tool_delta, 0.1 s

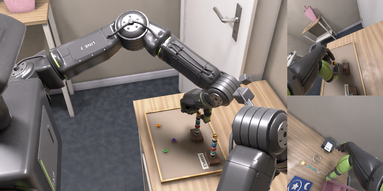R 250 548 337, 0 100 0, 99 0 17, 96, tips 15 -12 123, 21 106 124, 4 106 125, -13 107 122, -28 104 102. L 131 739 702, 0 100 0, 53 0 -85, 12, tips 18 -28 106, 17 -66 108, 7 -43 74, -10 -40 66, -21 -39 59. Base. Camera 853, -4 67 74, 100 5 0

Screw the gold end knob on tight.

R500500500500500500500 L499500501500500500498t500497500i500503500m500500500r500500500l500500500 B500500500
